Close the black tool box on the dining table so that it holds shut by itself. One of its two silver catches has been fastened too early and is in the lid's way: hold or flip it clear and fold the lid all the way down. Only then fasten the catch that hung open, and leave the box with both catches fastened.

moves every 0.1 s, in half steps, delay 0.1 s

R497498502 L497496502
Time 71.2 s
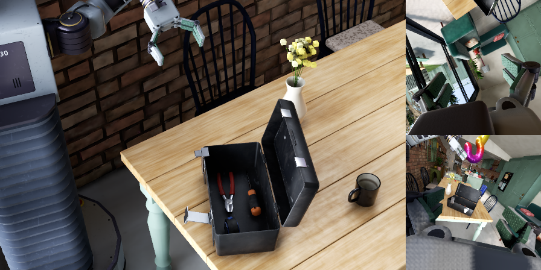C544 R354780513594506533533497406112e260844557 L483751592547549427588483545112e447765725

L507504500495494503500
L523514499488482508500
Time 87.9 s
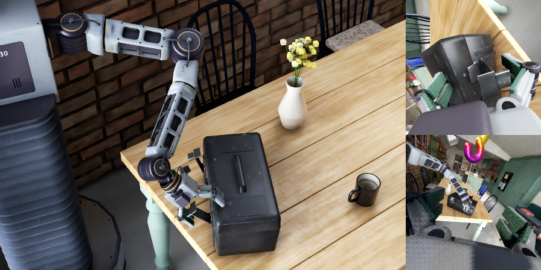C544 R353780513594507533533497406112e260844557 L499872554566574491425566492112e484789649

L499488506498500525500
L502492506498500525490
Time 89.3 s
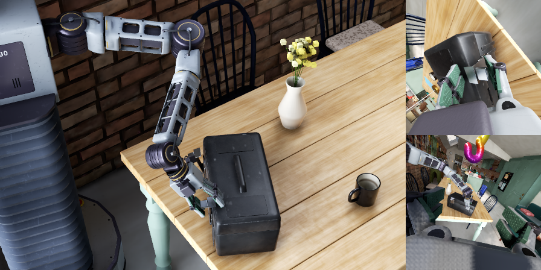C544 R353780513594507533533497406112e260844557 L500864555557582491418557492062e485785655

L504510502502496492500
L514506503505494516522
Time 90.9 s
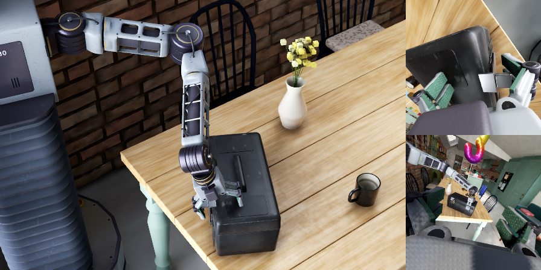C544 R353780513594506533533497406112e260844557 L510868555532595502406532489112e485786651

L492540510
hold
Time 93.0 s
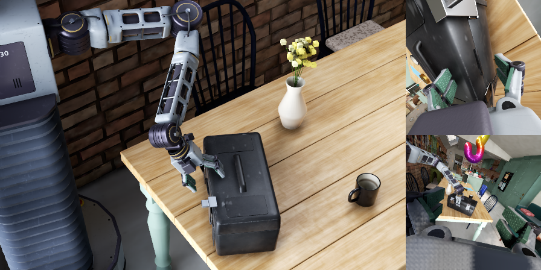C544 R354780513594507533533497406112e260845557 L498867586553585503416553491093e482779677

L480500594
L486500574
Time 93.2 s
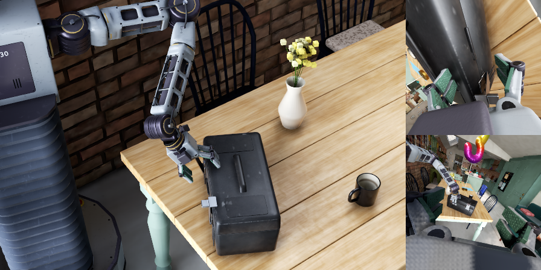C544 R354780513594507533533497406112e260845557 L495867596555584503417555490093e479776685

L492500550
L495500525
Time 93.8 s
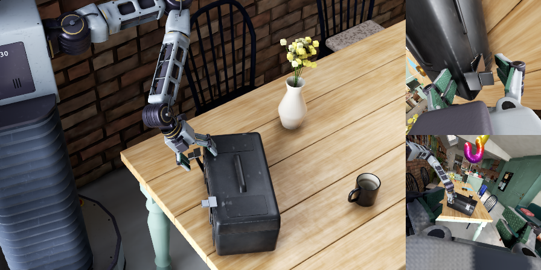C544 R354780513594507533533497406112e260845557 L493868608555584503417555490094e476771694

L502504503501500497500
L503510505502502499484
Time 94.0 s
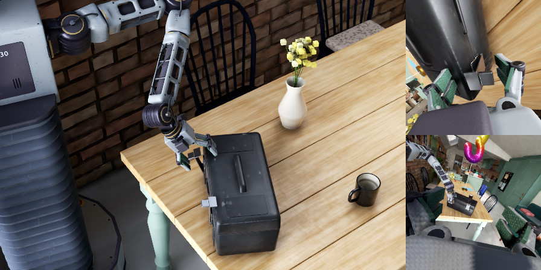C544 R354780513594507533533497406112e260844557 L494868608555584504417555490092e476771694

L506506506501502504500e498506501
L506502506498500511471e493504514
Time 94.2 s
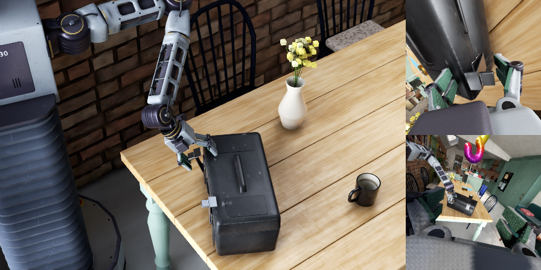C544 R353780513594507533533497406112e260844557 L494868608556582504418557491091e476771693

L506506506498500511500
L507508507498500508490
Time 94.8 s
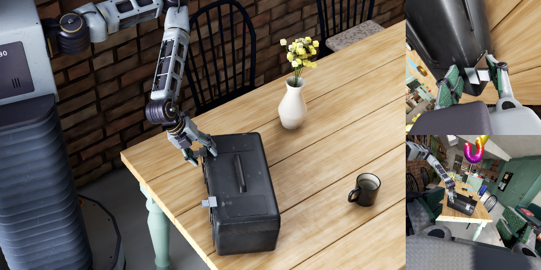C544 R353780513594506533533497406112e260844557 L496864608552586504415552492059e474771697

L499510506493498545490
L499510506492498546490
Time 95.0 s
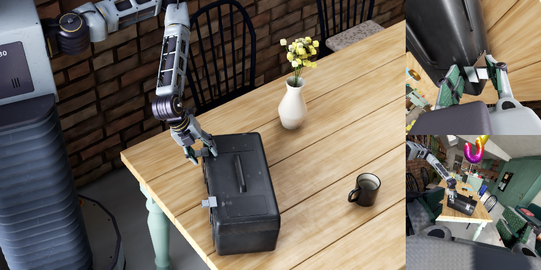C544 R353780513594506533533497406112e260844557 L496863608543590503410544491058e473770699

L501508504492498546490
L501508504492498543490
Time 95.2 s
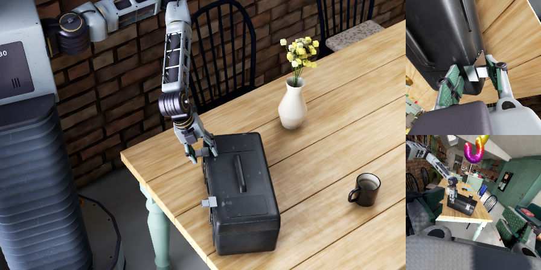C544 R353780513594506533533497406112e260844557 L496862608537593503408537491060e472769700

L501510504
L501512504493498526500
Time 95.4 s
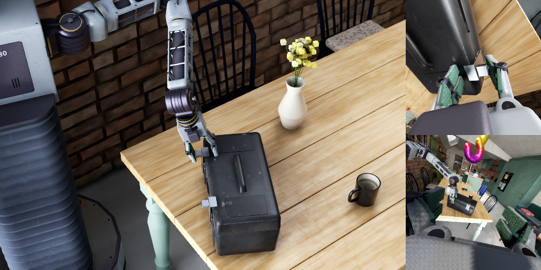C544 R353780513594506533533497406112e260844557 L496861608527596502404527491061e471769701

hold
hold
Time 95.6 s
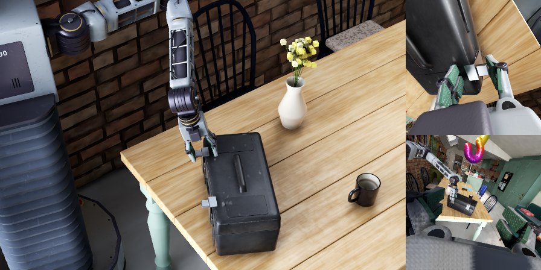C544 R353780513594506533533497406112e260844557 L496861608525597502404525491061e471769701

L501514504
hold
hold
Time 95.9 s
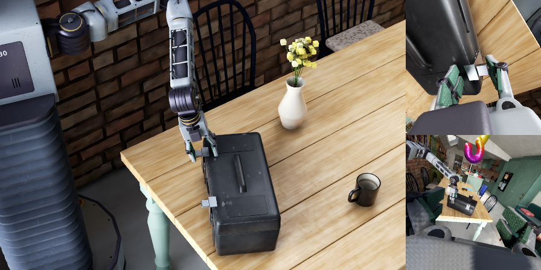C544 R353780513594506533533497406112e260844557 L496861608525597501404525491061e471769701

L495502503497498507514
L488486500498498494528
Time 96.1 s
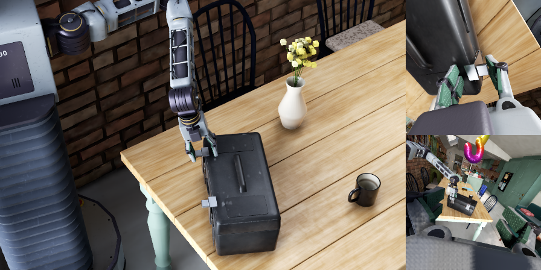C544 R353780513594506533533497406112e260844557 L496861608525597501404525491061e471769701

L486458493498498489500
L485428484498498487537
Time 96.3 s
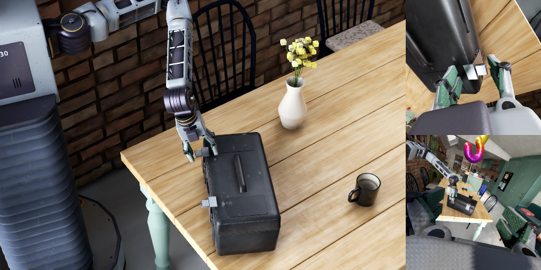C544 R354780513594507533533497406112e260844557 L495860608530595502405531490076e471769701

L481410479499498484500e502508499
L480406477501500483508
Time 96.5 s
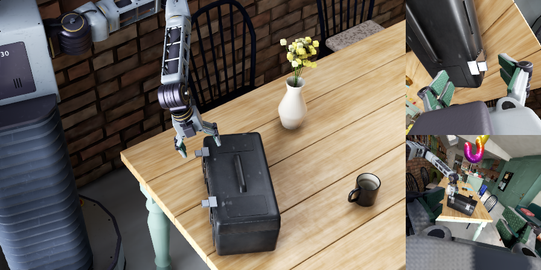C544 R354780513594507533533497406112e260844557 L494852606536593502407536490105e471768702

R497498502 L485424481502500484500
L491446487502500489500
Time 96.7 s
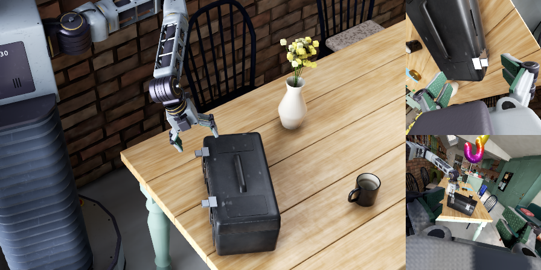C544 R353780513594507533533497406112e260844557 L492842604541591502410541490112e471769702

L496472493
hold
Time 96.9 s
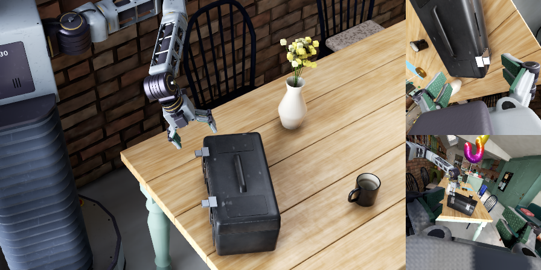C544 R354780513594507533533497406112e260844557 L491838602544590503411544490112e471769701

hold
hold
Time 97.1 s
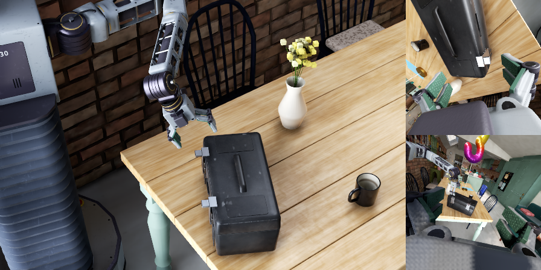C544 R354780513594507533533497406112e260844557 L491838602544590503411544490112e471769701

L497496502
R496498501
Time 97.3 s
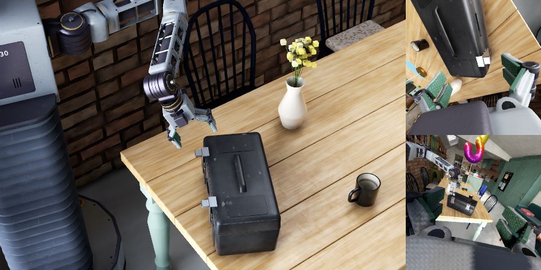C544 R354780513594507533533497406112e260844557 L491838602544590503411544490112e471769700

hold
hold
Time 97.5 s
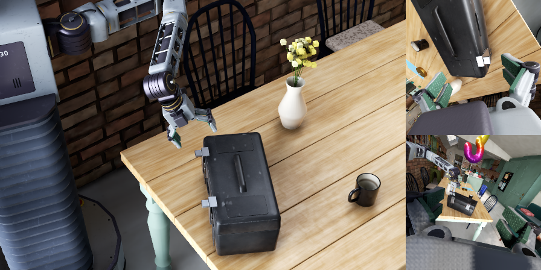C544 R354780513594507533533497406112e260844557 L491838602544590503411544490112e471769701

hold
hold
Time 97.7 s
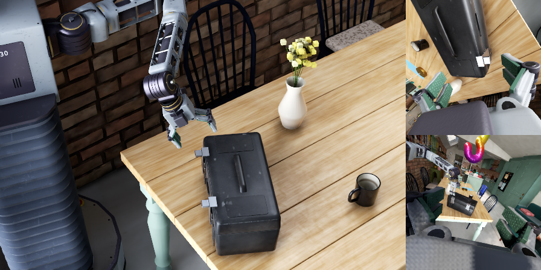C544 R354780513594507533533497406112e260844557 L491838602544590503411544490112e471769701

done
